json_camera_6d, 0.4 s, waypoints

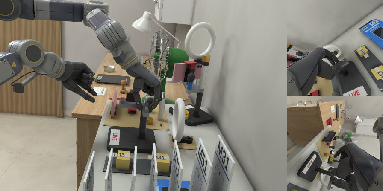R -159 0 815, 70 65 29, -6 -36 93, 22, tips 15 21 125, 16 73 126, 6 43 74, -10 40 66, -21 39 59. L 6 34 809, -8 93 35, -99 -5 -9, 12, tips 16 -33 124, 24 -60 125, 7 -61 125, -10 -43 56, -22 -42 51. Camera 453, 9 -93 -35
{"right": {"position": [-0.159, 0.000, 0.815], "rotation": [-0.707, 0.674, 0.213, -0.059, -0.357, 0.932], "gripper": 0.022, "thumb": [0.015, 0.021, 0.125], "index": [0.016, 0.073, 0.126], "middle": [0.006, 0.043, 0.074], "ring": [-0.010, 0.040, 0.066], "little": [-0.021, 0.039, 0.059]}, "left": {"position": [0.006, 0.034, 0.809], "rotation": [0.064, 0.359, -0.931, -0.994, -0.054, -0.090], "gripper": 0.012, "thumb": [0.016, -0.033, 0.124], "index": [0.024, -0.060, 0.125], "middle": [0.007, -0.061, 0.125], "ring": [-0.010, -0.043, 0.056], "little": [-0.022, -0.042, 0.051]}}

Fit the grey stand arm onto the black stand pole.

{"right": {"position": [-0.095, 0.001, 0.818], "rotation": [-0.707, 0.674, 0.212, -0.059, -0.356, 0.933], "gripper": 0.023, "thumb": [0.015, 0.020, 0.125], "index": [0.015, 0.073, 0.126], "middle": [0.006, 0.043, 0.075], "ring": [-0.011, 0.040, 0.066], "little": [-0.021, 0.039, 0.059]}, "left": {"position": [0.006, 0.034, 0.809], "rotation": [0.065, 0.359, -0.931, -0.994, -0.055, -0.090], "gripper": 0.000, "thumb": [0.020, -0.058, 0.114], "index": [0.021, -0.046, 0.120], "middle": [0.006, -0.050, 0.119], "ring": [-0.010, -0.043, 0.056], "little": [-0.021, -0.041, 0.051]}}
